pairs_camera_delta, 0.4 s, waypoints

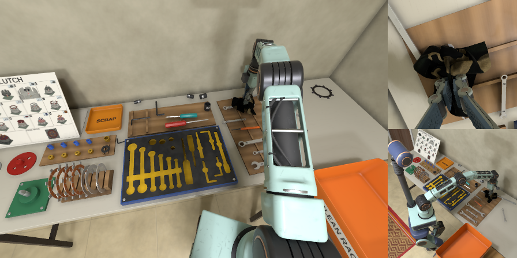R 275 -154 903, 0 60 80, 19 78 -59, 4. Base. Camera 680, 0 -61 -80

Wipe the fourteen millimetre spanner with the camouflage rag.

position x=+44 y=+13 z=-53 rotation rx=+0.0 ry=+0.1 rz=-0.1 grip=-4 | base forward=+0 left=+0 turn_left=+0.0
